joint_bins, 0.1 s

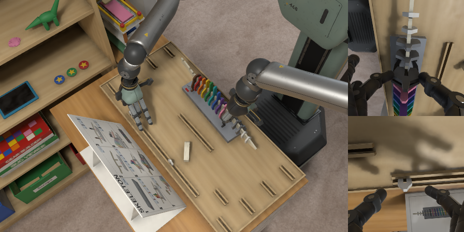R joints 95 17 -118 45 -63 17 34, 746 -233 64, 18 3 -98, -1 100 3, 60, tips 0 -40 145, 23 99 132, 0 37 146, -23 102 129. L joints 109 27 -110 109 -65 15 -10, 485 62 137, -3 -16 -99, 100 -6 -2, 36, tips 0 28 145, 23 -78 145, 0 -26 146, -23 -78 145. Torso joints 684. Base. Camera 971 438 1258, -25 -40 -88, -79 61 -5

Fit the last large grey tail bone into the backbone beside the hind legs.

127 128 128 126 129 128 127 103 128 129 128 128 128 128 128 127 128 128 128 128 127 127 128 127 128 127 128 44 128 128 128 128 128 128 128 128 128 128 128 128 128 128 128 128
